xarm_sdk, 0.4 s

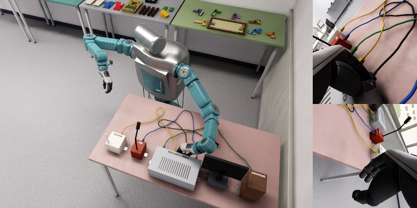R 445 -192 133, 32 -11 -94, 34 94 1, 30, tips 15 24 124, 21 69 126, 5 69 125. L 522 497 50, 9 1 -100, -18 98 -1, 13, tips 20 -36 123, 17 -64 125, 4 -63 125. Base. Camera 1117 725 1286, -51 -37 -77, -58 82 -1
right.set_servo_cartesian([444.7, -192.0, 133.3, 179.7, 19.9, 159.8])
right.set_gripper_position(266)
right.move_thumb(15.5, 24.2, 124.1)
right.move_index(21.2, 69.2, 125.6)
right.move_middle(4.5, 69.2, 124.9)
left.set_servo_cartesian([521.9, 496.9, 49.8, -179.6, 5.2, -169.4])
left.set_gripper_position(115)
left.move_thumb(19.6, -35.6, 122.9)
left.move_index(16.5, -64.1, 124.8)
left.move_middle(4.4, -63.1, 124.7)
base.move(0.0, 0.0, 0.0)

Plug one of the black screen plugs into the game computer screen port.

right.set_servo_cartesian([445.8, -191.2, 132.9, 179.7, 19.8, 159.9])
right.set_gripper_position(261)
right.move_thumb(15.8, 24.5, 124.4)
right.move_index(21.3, 69.8, 125.4)
right.move_middle(4.5, 69.2, 125.0)
left.set_servo_cartesian([516.9, 495.3, 46.6, -179.7, 6.4, -165.8])
left.set_gripper_position(140)
left.move_thumb(19.5, -34.5, 122.9)
left.move_index(16.9, -65.2, 124.9)
left.move_middle(4.4, -64.1, 124.7)
base.move(0.3, 0.2, 0.0)
